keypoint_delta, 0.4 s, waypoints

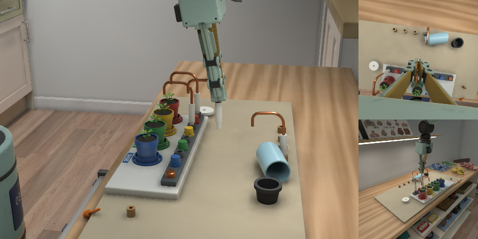R 85 386 1137, 18 98 -3, -18 1 -98, 5. Base. Camera 1412, 0 37 93, 100 1 0

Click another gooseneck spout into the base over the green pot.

R435494496490503496491502505 B500500500
